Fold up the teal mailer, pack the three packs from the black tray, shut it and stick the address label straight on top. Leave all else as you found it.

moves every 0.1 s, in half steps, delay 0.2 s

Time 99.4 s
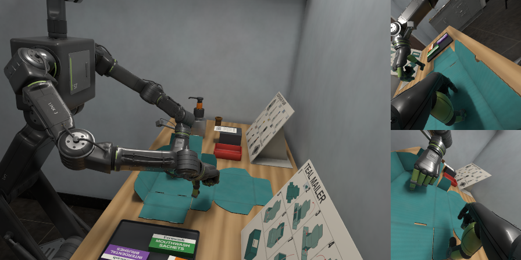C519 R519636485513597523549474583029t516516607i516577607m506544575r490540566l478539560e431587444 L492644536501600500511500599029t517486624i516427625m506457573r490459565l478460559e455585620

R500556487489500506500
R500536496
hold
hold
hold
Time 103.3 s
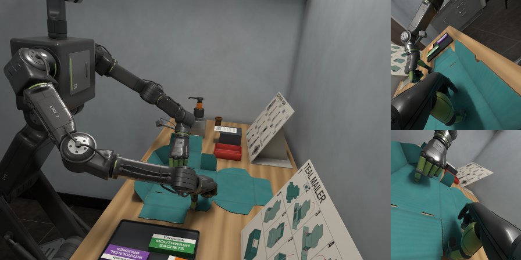C519 R518645487515595526548470582029t517516607i516577607m506544575r490540566l478539560e430590448 L492644536501600500511500599029t517486624i516427625m506456573r490459565l478460559e455585620

R502474512
R501472515
R502472517
R502474512
R499478489498500501500
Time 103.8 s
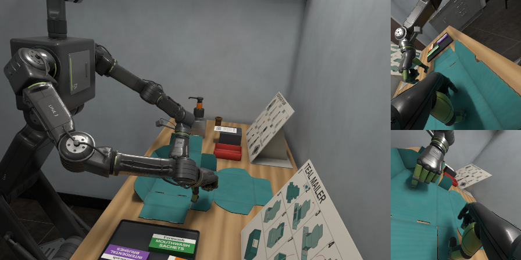C519 R519638490515595526548470582029t516516607i516577607m506544575r490540566l478539560e430589446 L492644536501600500511500599029t517486624i516427625m506456573r490459565l478460559e455585620

R496488462496500502500e498484479
R496514454493500504500
R496540459490500507500
R499556476490500507500
R500556487489500506500
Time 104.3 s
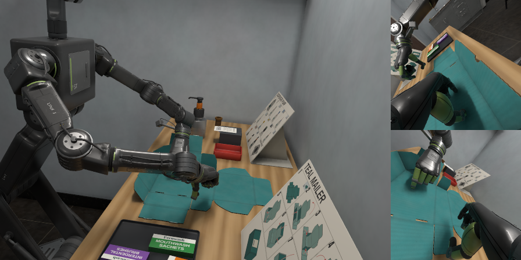C519 R518638483513597522549474583029t516516607i516577607m506544575r490540566l478539560e430587444 L492644536501600500511500599029t517486624i516428625m506456573r490459565l478460559e455586620

R500536496491500505500
hold
R500500500
hold
R500500500502500499500
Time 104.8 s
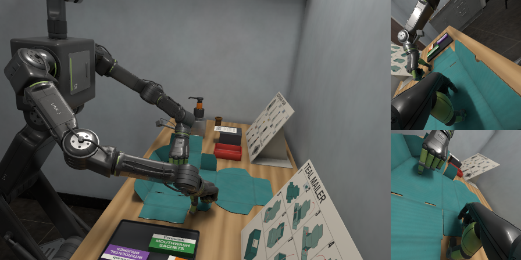C519 R518647480509598516550482585029t516516607i516577607m506544575r490540566l478539560e432587447 L492644536501600500511500599029t517486624i516427625m506456573r490459565l478460559e455585620

R500496500507500496500
R500494500511500494500
R502500499508500494500
R500508500
hold
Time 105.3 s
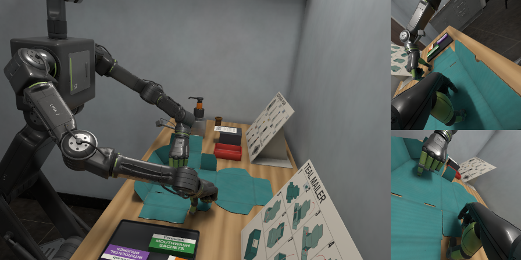C519 R518647480513597521549475583029t516516607i516577607m506544575r490540566l478539560e431589447 L492644536501600500511500599029t517486624i516428625m506456573r490459565l478460559e455585620

hold
R499502507
R499502514
R497502520
R496504518
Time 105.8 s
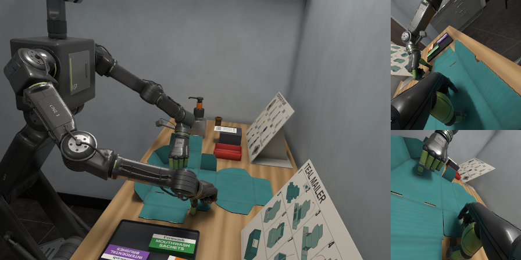C519 R518647481513597521549475583029t515516607i516577607m506544575r490540566l478539560e431589447 L492644536501600500511500599029t517486624i516428625m506456573r490459565l478460559e455585620

R498504517
hold
R499504514t504502500
Rt505502499
hold
R499500516t506503499
R499496516
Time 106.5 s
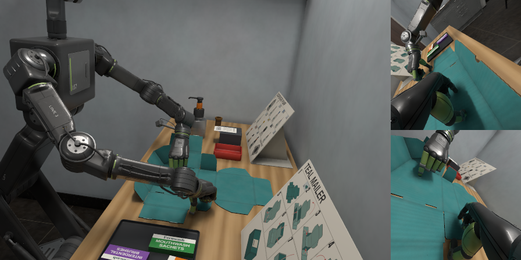C519 R518647482513597521549475584030t513516607i516577607m506544575r490540566l478539560e431590447 L492644536501600500510500599030t517487624i516428625m506456573r490459565l478460559e455585620

R500492518t507503499
R500488521
R500486521t507503498
R500484521t508504498
R500480525
